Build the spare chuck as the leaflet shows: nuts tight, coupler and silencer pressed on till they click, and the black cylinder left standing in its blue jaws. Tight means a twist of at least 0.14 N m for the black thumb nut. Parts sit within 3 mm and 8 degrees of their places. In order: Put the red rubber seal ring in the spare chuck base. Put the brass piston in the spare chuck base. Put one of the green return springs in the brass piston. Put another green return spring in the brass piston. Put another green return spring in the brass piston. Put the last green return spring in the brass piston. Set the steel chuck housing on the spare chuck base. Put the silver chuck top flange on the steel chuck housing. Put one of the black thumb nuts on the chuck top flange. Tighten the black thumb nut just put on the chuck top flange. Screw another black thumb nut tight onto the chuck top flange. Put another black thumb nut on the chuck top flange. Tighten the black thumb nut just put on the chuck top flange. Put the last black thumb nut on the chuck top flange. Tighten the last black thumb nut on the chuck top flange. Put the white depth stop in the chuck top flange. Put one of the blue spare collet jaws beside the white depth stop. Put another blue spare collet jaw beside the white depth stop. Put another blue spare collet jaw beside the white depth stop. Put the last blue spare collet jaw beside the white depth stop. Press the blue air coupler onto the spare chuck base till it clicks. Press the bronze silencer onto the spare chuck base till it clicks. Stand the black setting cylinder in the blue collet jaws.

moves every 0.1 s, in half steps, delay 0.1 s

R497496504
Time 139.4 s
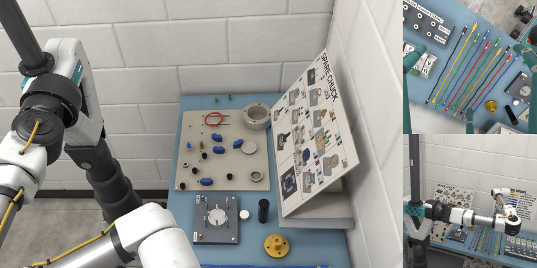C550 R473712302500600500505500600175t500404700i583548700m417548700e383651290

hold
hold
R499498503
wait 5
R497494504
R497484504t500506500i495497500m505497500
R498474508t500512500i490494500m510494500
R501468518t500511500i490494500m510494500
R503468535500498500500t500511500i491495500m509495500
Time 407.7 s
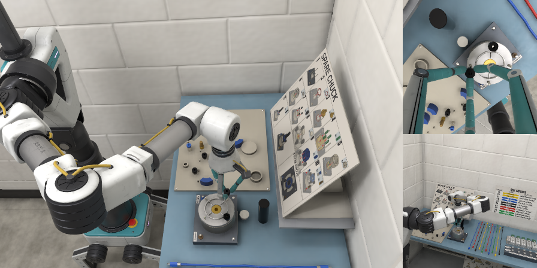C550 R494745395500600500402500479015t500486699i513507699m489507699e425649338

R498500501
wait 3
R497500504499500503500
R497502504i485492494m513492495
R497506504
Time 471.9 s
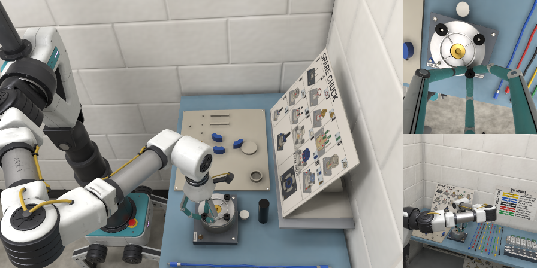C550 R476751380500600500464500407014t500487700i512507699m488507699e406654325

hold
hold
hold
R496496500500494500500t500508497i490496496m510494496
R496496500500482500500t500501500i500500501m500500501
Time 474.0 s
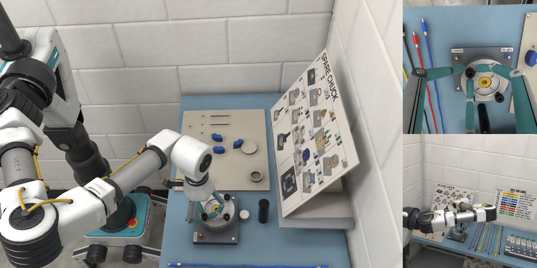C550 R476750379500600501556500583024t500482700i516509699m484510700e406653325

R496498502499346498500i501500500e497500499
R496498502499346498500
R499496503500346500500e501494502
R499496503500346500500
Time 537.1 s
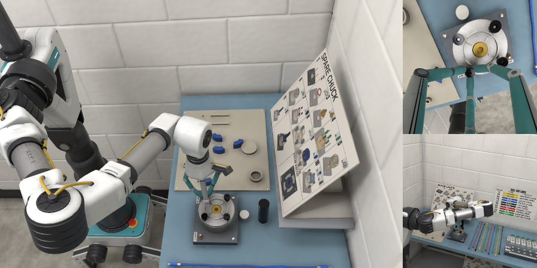C550 R477750396500600500418500443015t500486699i513507699m489507699e417652331

R498498501500636500500e496500497
R498496501500636500500t500511496i485492494m513491494
R498496501500636500500t500510497i487493495m511493495
R496498502500638500500t500511496i485492494m513491494e495506496
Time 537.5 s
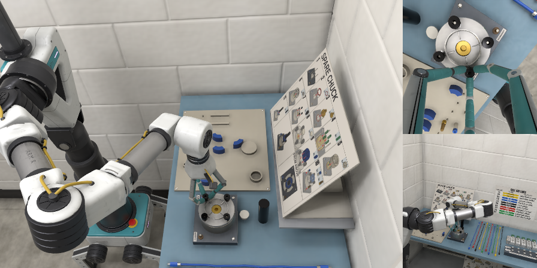C550 R477750396500600500401500516015t500486699i512507699m489506699e417652331

R496498502500638500500t500513496i484491493m515490493
R496496502500638500500t500514495i482489492m518489492e496500497
R496496502500636500500i483489493
R496496502500636500500
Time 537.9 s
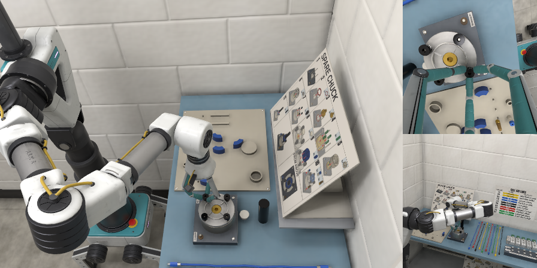C550 R477750396500600500443500582014t500486699i511507699m488506699e417653331

R496498502500636500500e495502496
R496498502502638499500
R496496502502638499500
R495496503500636500500e496504497
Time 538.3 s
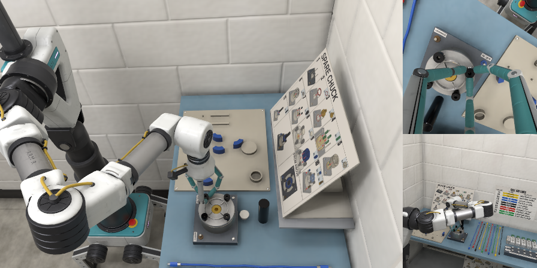C550 R477751396500600500509500600014t500486698i511507699m488506699e417653331

R495498503500636500500
R496498505500636500500e501496502
R496496505500638500500
R496496505500636500500
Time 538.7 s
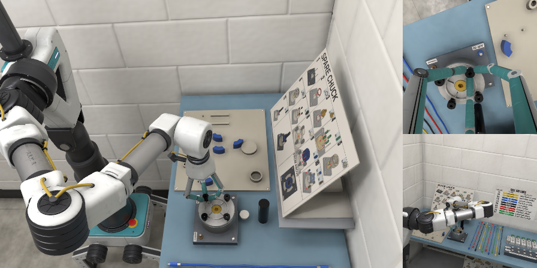C550 R477751396501600500583500555014t500486698i512507699m489507699e417653331

R497498504502636499500t500513496i483487492
R497498504502636499500e496502497
R496498505502638499500
R496496505500638500500
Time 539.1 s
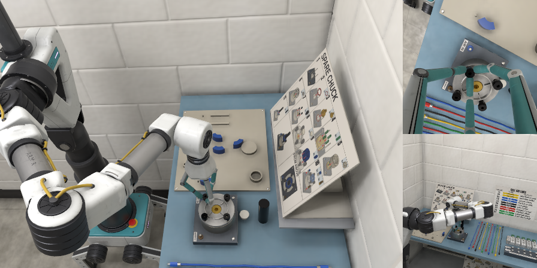C550 R477751396501600500598499479014t500486698i512507699m489507699e416654331

R497498504500636500500e495502496
R497498504502636499500
R497498504502636499500
R497498504502638499500e496506497
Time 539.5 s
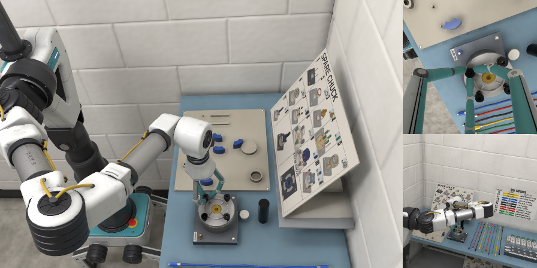C550 R477751396500600500553500415014t500486698i512507699m489507699e417653331

R497498504500630500500
R497496504500592500500
R499496503500550500500
R499496503t500511497i484491494m513490494
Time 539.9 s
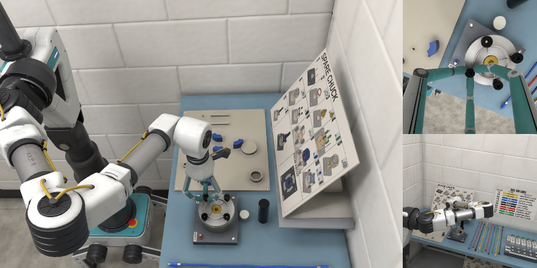C550 R477751396500600500483500401014t500486698i513507699m490507699e417654331

Rt500509497i487493495m510491495
hold
Ri487492495
hold
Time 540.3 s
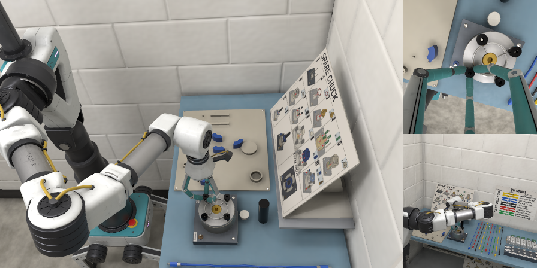C550 R477751396500600500475500403015t500486699i512507699m489506699e417654331

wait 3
R500496504500494500500t500504499i494496498m506496498
R500496504500482500500t500499500i500500501m500500501
R500496504500440500500i501500500m499500500e496496497
R497496504500396500500t500498500i501500499m499500499
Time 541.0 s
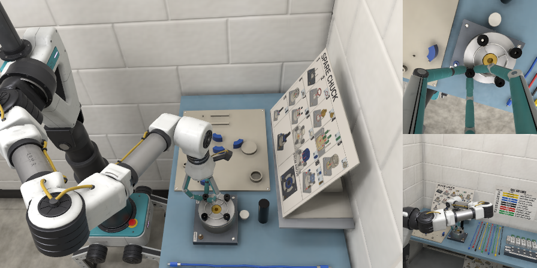C550 R477750396500600500479500402017t500485699i513508700m488507700e417654331

R497498504499364498500t500498500i502500499m499500499e498494501
R498498501497350499500t500499500
R498498501497346499500m501501500
R498498501498346501500e495502496
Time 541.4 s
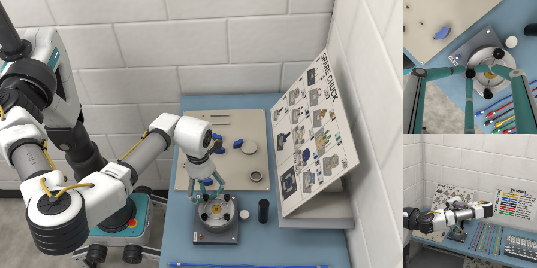C550 R477750396501600500545500410021t500483699i515509699m485507699e417653331

R497498504498346501500
R497496504498346501500e496494497
R497498504498346501500
R498496501500346500500
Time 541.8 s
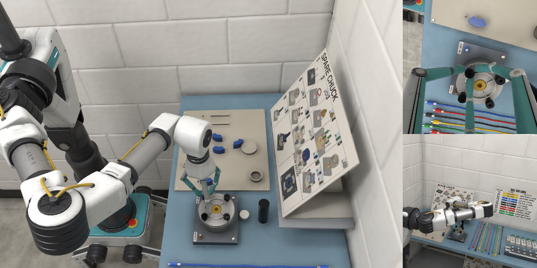C550 R477750396501600500598499479021t500483699i515509699m485508699e417653331

R498498501500346500500e497502499
R498496501500346500500m501499499
R497498504498346501500e500498500
R497496504498346501500m499501500
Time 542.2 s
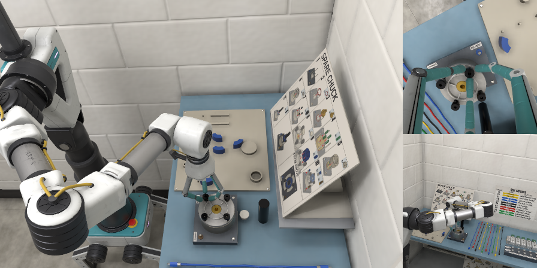C550 R477750396501600500577499563021t500483699i515509699m486508699e417653331

R497498504497346499500e496494497
R498498501499346498500
R498498501499346498500
R499496503498346501500e500500500
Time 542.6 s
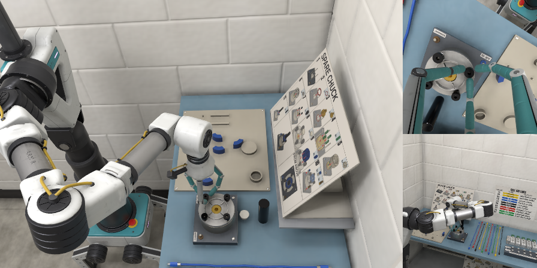C550 R477750396501600500499500600022t500483699i515509699m485509699e417652331

R499496503498346501500
R499496503498346501500e501494502
R497498504500346500500m499500500
R496498502499346498500t500499500
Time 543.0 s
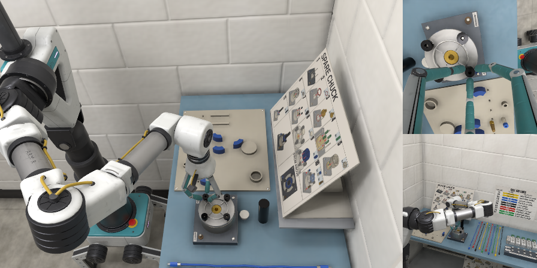C550 R477750396500600500421500561022t500483699i515509699m485509699e417652331

R496498502499346498500e493500495
R498498501499346498500i501501500
R499496503498344501500
R497498504498352501500t500499500e500498500
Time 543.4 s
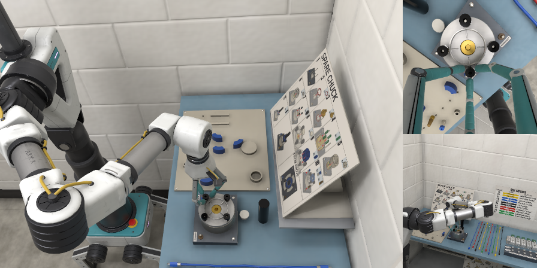C550 R477750396501600500403501477023t500482699i515509699m484509699e417652331

R496498502498394501500
hold
hold
hold
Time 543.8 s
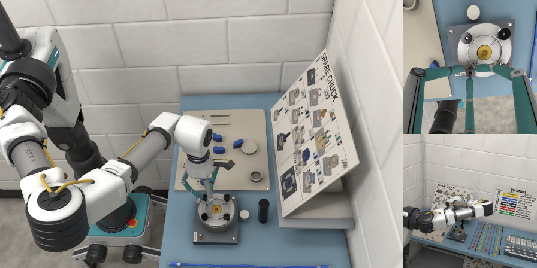C550 R477750396500600500439500421024t500481699i516510699m484509699e417651332

hold
R499496503t500501500i499499500m502499500
Rt500503500i497498500m504498500
R499496503500506500500t500503501
R498498501500514500500t500503501i497498501m504498501
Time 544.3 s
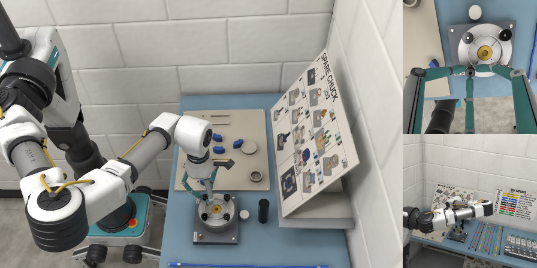C550 R477750396500600500440500420021t500483699i515509699m486508699e417651332

R498498501502538499500t500504500i501500500m500501500
R498498501502564499500t500505500m499500500
R499498503500594500500t500504499i494497498m506496498e496500497
R498498501500616500500t500509496i486493495m514492495
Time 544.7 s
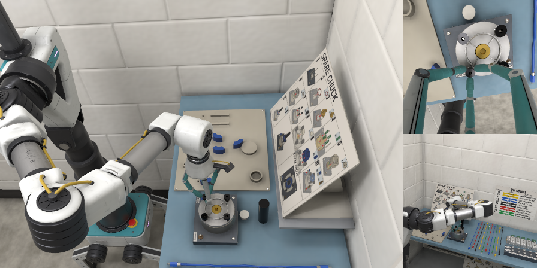C550 R477750396500600501426501432019t500486700i515508700m487508700e417652331

R498498501500628500500t500514494i480489493m520489492
R498498501500634500500t500510496i486492495m514492495e495506496
R496498502500636500500t500511496i484492494m515490494
R496498502500638500500t500513496i482491494m517489493e496500497
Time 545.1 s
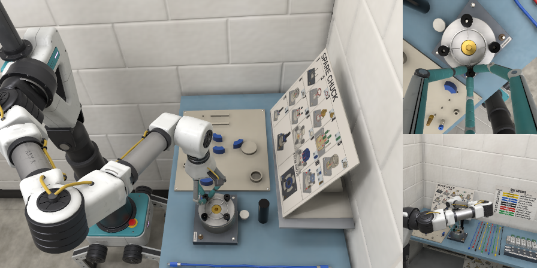C550 R477750396500600500400500496015t500487699i513506699m489507699e417652331

R496498502500638500500t500515495i480490493m519489492
R496498502500638500500
R497498504500636500500i481490492e499504498
R497498504500636500500t500514495
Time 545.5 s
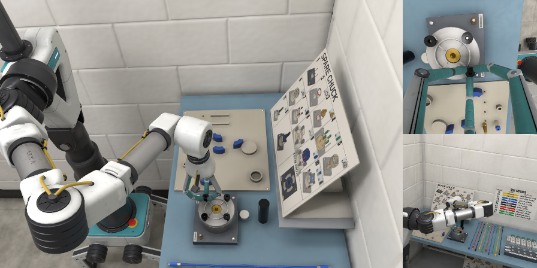C550 R477750396501600500427500569014t500487699i513506699m488506699e417652331

R497498504502636499500e496500497
R497498504502636499500
R497498504502638499500
R497498504500638500500e500502500
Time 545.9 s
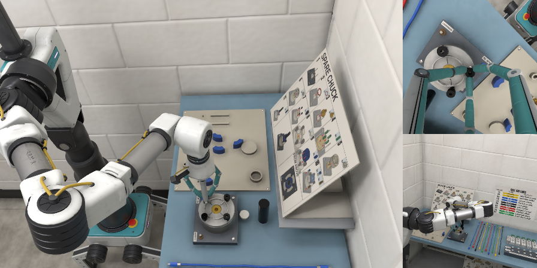C550 R477750396501600500498500600014t500487699i513506699m488506699e417653331

R497498504500638500500
R497498504500636500500
R497498504502636499500e497500499
R497498504502636499500
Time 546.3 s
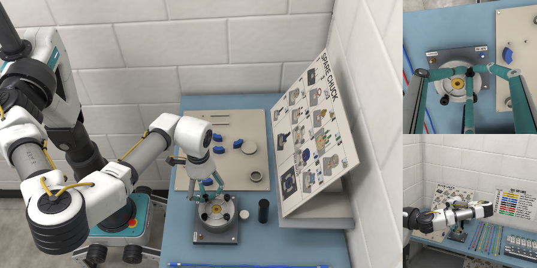C550 R477750396500600500571500571014t500487699i513506699m488506699e417653331

R498498505502636499500
R498498505502638499500
R500498504502638499500e495506496
R500498504500638500500
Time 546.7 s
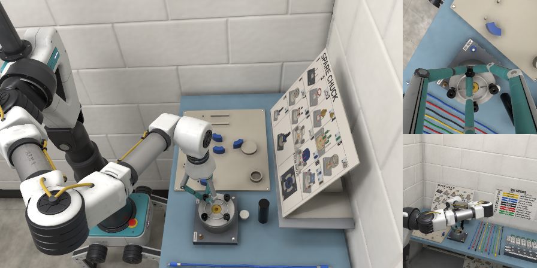C550 R477750396501600500600499499014t500487699i512506699m488506699e417653331

R500498504500636500500e500498500
R500498504500636500500
R499498503502636499500m520488491
R499498503502638499500e493504495
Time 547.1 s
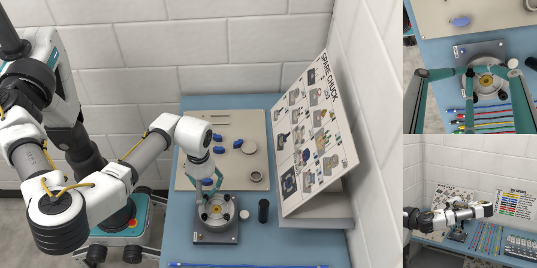C550 R477750396500600500569500428014t500487699i512506699m488506699e417653331

R499498503502638499500
R499498503500630500500
R499498503500592500500
R499498503500550500500
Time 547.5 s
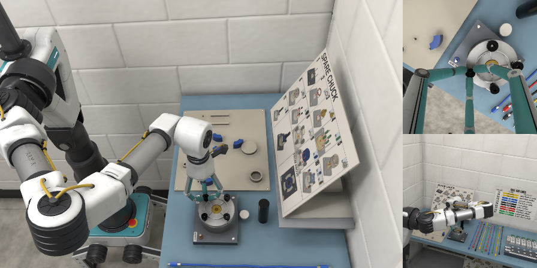C550 R477750396500600500498500400014t500487699i513506699m488506699e417654331

Rt500508498i487492495m514492495
hold
Rm514491494
R499498503t500511497i484491494m516490494
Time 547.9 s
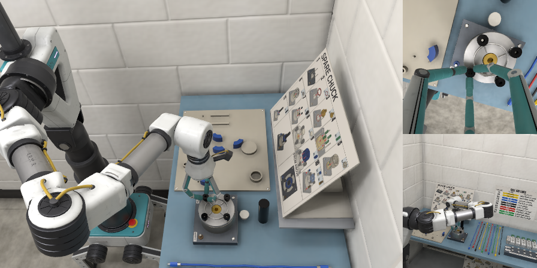C550 R477750396500600500476500403015t500487699i513506699m488506700e417654331

R499498503499496498500t500505498i492496497m508495497
R499498503499492498500t500499500i500500501m500501500
R499498503499464498500i501500500m499501500e497496499
R499498503500424500500t500498500i502500500m499501500
R499498503498386501500t500498500i502501500m499501500
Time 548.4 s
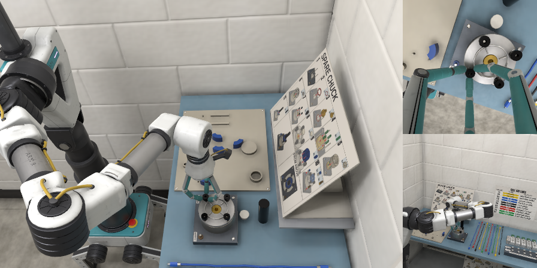C550 R477750396501600500487500401018t500485699i514507700m486507700e417654331

R498498501498366501500t500497500i502501500m499501500e496498497
R498498501498358501500
R498498501500358500500t500499500
R496498502500358500500m499501500e497500499
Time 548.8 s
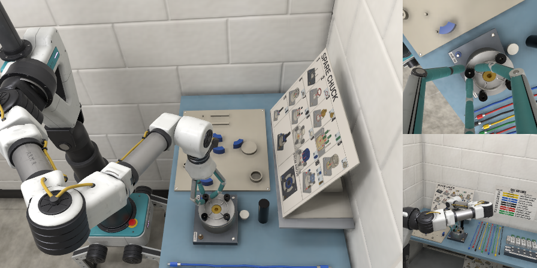C550 R477750396500600500559500419023t500482699i516508700m485508700e417654331

R496498502500358500500i500501500
R497498504500356500500t500499500
R497498504498356501500e500498500
R498498501497356499500
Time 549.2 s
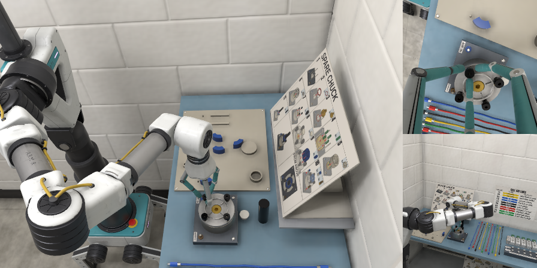C550 R477751396500600500599500489024t500482699i516509700m484509700e417654331

R498498501499358498500e498492501
R496498502500358500500
R497498504500358500500
R499496503498356501500
